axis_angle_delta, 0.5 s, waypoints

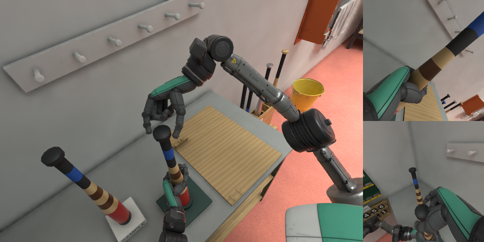R 539 62 489, -39 55 -74, 82 57 -1, 34, tips 15 13 125, 15 81 125, 6 43 74, -10 41 66, -21 39 60. L 545 15 220, 21 -97 -11, -98 -21 -1, 0, tips 18 -52 118, 22 -60 122, 5 -41 108, -12 -88 122, -43 -110 98. Base. Camera 265 175 839, 57 -35 -75, -63 -77 -11

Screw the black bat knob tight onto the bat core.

right position: 0.2 -0.2 0.0; rotation: -0.04 -0.01 -1.00 0.5; gripper: 2.2; thumb: 0.0 0.8 0.0; index: 0.0 -0.7 0.0; middle: 0.0 0.0 0.0; ring: 0.0 0.0 -0.1; little: 0.0 0.0 0.0
left position: 0.0 0.1 -0.1; rotation: -0.83 0.54 0.12 0.6; thumb: 0.1 -1.9 -1.0; index: -0.1 1.2 -0.5; middle: 0.0 0.4 -0.3; ring: 0.0 0.1 0.0; little: 0.0 -0.1 0.0
base: 0.0 0.0 0.0
